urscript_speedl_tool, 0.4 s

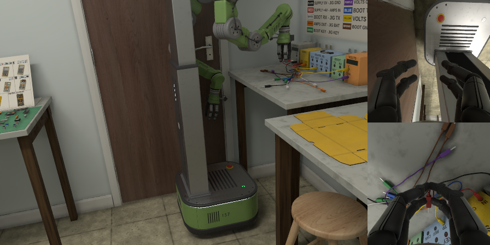R 532 369 1850, 0 100 -1, 55 1 83, 0, tips 18 -3 146, 18 6 147, -18 10 146, -18 -11 146. L 96 705 1960, -24 97 -5, 19 0 -98, 50, tips 18 33 146, 18 -33 146, -18 -33 146, -18 33 146. Base. Camera 1305, -4 35 94, 99 10 0

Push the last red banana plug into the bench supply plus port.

speedl(in_tool([0.073, 0.212, -0.001, -0.01, -0.01, -1.08]), a=5) # right
rq_move(255) # right
set_thumb([0.001, -0.032, 0.023]) # right
set_index([0.000, 0.040, 0.040]) # right
set_middle([0.000, 0.036, 0.036]) # right
set_ring([0.000, -0.036, 0.036]) # right
speedl(in_tool([0.000, 0.000, 0.000, 0.00, 0.00, 0.00]), a=5) # left
rq_move(153) # left
set_thumb([0.000, 0.000, 0.000]) # left
set_index([0.000, 0.000, 0.000]) # left
set_middle([0.000, 0.000, 0.000]) # left
set_ring([0.000, 0.000, 0.000]) # left
set_base([0.000, 0.000, 0.000])
